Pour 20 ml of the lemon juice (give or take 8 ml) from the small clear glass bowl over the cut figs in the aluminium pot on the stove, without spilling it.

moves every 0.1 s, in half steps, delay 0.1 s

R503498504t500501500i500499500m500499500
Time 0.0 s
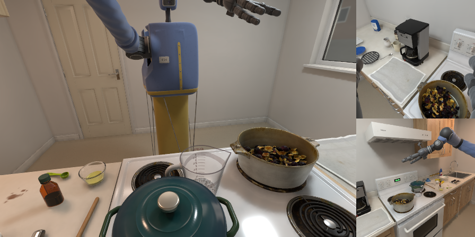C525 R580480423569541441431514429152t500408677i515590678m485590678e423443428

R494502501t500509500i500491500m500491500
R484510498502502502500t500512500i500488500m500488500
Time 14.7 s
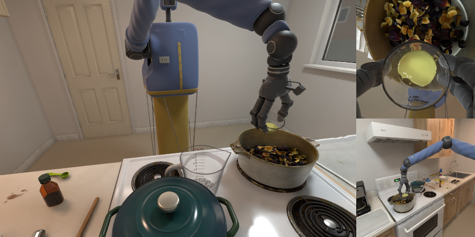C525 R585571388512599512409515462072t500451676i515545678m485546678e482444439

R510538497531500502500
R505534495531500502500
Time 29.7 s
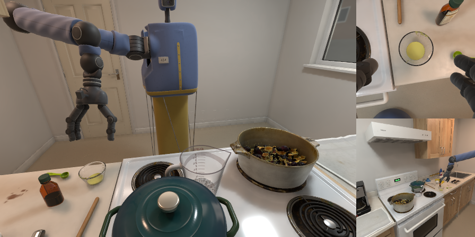C525 R419575382497592461400500508113t500431676i515567678m485567678e329468461

hold
hold
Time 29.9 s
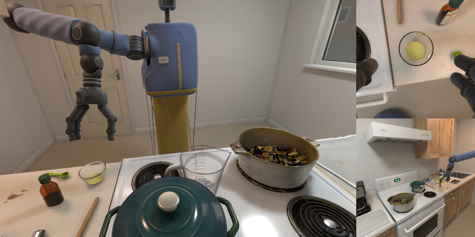C525 R419575382497592461400500508113t500431676i515567678m485567678e329468461

hold
hold
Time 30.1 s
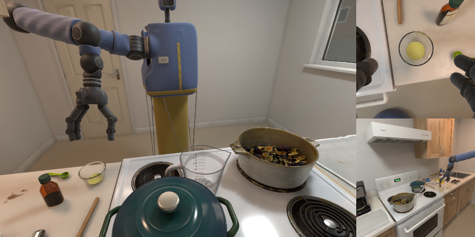C525 R419575382497592461400500508113t500431676i515567678m485567678e329468461

done
